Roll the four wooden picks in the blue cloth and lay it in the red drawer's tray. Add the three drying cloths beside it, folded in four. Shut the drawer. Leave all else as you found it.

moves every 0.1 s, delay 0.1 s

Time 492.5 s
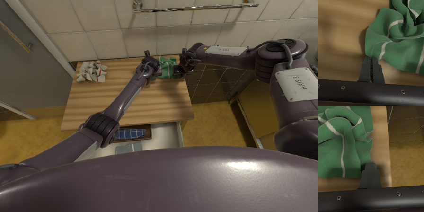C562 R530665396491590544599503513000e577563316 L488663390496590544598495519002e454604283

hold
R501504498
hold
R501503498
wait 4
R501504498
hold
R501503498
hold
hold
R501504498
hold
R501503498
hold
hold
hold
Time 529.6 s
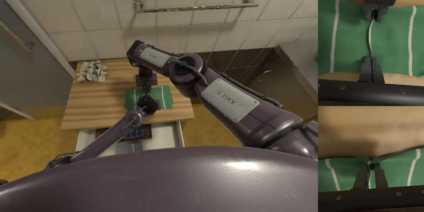C562 R483666363501600494599500512010e521569309 L486664339494588547599500512002e424619251

R502501497500500500504 L499504499499500500500
R502501497500500500504
R502502497500500500504
R502502497499500500504
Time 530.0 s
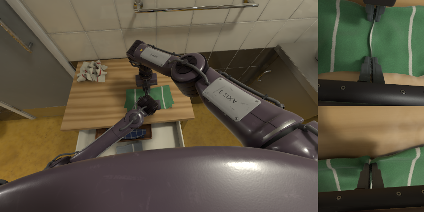C562 R483666363501600494599500512003e522568309 L486664339495588547599499512002e424619251

R503501497499500500504
R503502497
hold
hold
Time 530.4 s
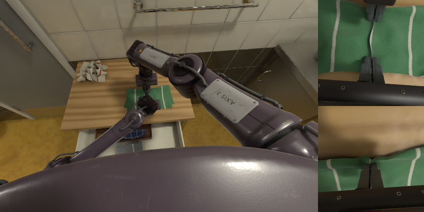C562 R483666363501600493599500512002e521569309 L486664339495588547599499512002e424619251

hold
hold
R502503497
hold
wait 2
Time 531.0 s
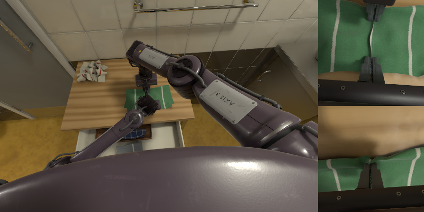C562 R483666363501600493599500512002e520569308 L486664339495588547599499512002e424619251

R503502497
hold
hold
L499504499500500501540
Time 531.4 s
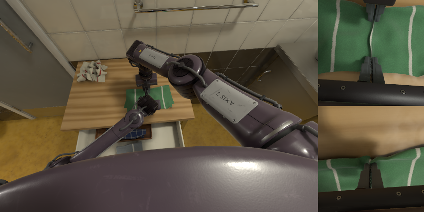C562 R483666363501600493599500512002e520569309 L486664339495588547599499512002e424619251

L499503499500500501540
L499503499499500501540
L499503499499500500540
L499503499499500500540
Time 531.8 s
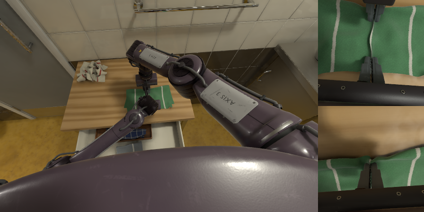C562 R483666363501600493599500512002e520569308 L486664339495588547599499512014e424619251

L499503499500500501530
hold
hold
hold
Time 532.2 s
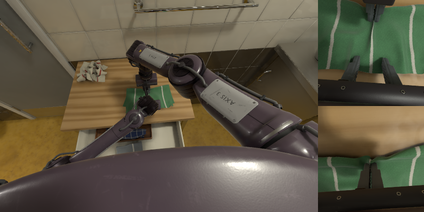C562 R483666363501600493599500512002e520569309 L486664339495588547599500512044e424619251

L499504499
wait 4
L500498500
L499497500
L499497502502500500500
L499497504504500500500
L500497505505499501500
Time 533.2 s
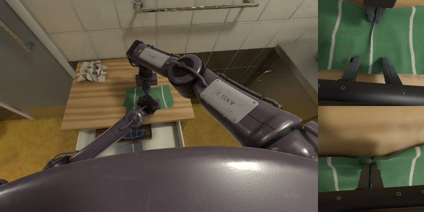C562 R483666362501600493599500512002e520569308 L486663340494587549599500512044e422618252

L500498505505499501500
L499499504504500501500
L500499503503500501500
hold
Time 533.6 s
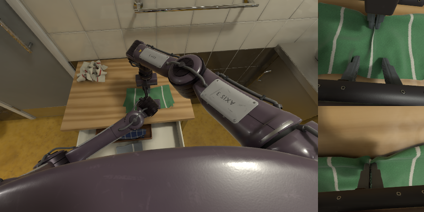C562 R483666362501600493599500512002e520569308 L485663342493584554599500513044e419616256

hold
hold
L501502500
L502504501501501499500
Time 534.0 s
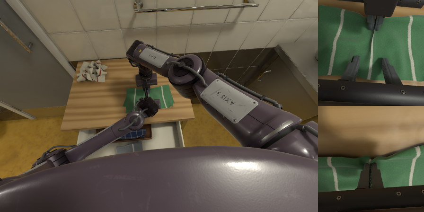C562 R483666362501600493599500512002e520569308 L485663342492583555599501513044e419616256

L502503500
hold
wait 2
L501500500
L501501501
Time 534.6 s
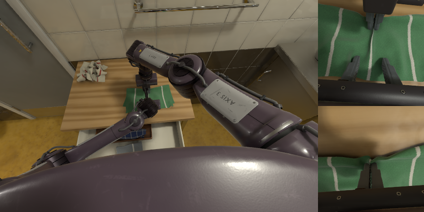C562 R483666362501600493599500512002e520569308 L486664342494583556599500512044e419616256

L501502501
L500503501
hold
hold
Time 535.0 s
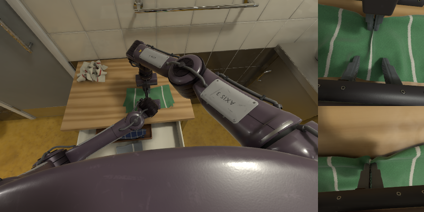C562 R483666363501600493599500512002e520569309 L486664343494583556599499512044e419616256

hold
hold
L500503500500500500497
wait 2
L500503500500500500508
hold
L501504500499500500497
hold
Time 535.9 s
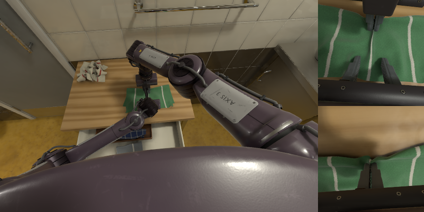C562 R483666363501600493599500512002e520569309 L486664343494583556599499512041e419616256

hold
L500503499500500500508
hold
L500504499500500500497
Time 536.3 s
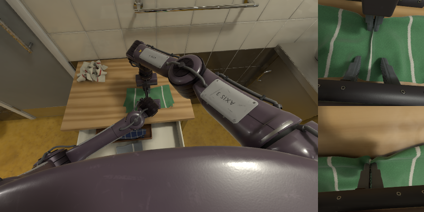C562 R483666363501600493599500512002e520569309 L486664344494583556599499512039e419616256

hold
hold
hold
L500504499499500500497
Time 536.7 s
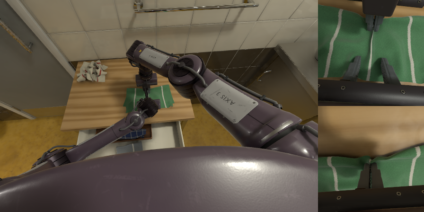C562 R483666363501600493599500512002e520569309 L486664344494582556599499512036e419616256

hold
L501504500499500501497
hold
L501504499500501500497
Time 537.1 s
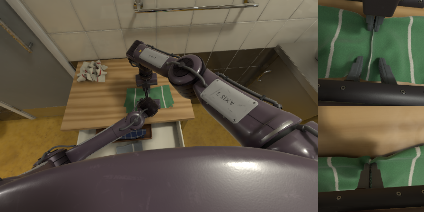C562 R483666363501600493599500512002e520569309 L486664344493583556599500513031e420616257

L500504499
L500505499499500500497
hold
L500504499499500500497
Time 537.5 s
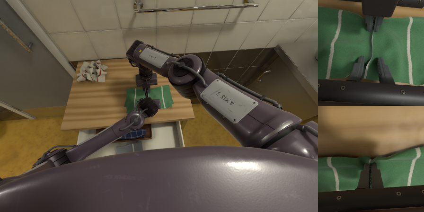C562 R483666363501600493599500512002e520569309 L486664344494583556599499512026e420616256

hold
L501505499500500500497
hold
L500505499499500501497
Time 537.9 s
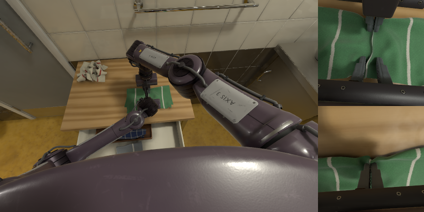C562 R483666363501600493599500512002e520569309 L486664344494582556599499512021e419616257

hold
L500504498499500500497
L500505498
L501505499499501500497
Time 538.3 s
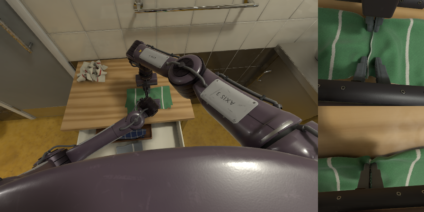C562 R483666363501600493599500512002e520569309 L486664344493583556599499513016e419616256

hold
L500505498499500501497
hold
L500505499500500500497
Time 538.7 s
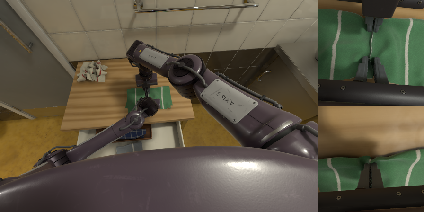C562 R483666363501600493599500512002e520569309 L486664344493583556599500512012e420616256

hold
L500505498499500501497
hold
hold
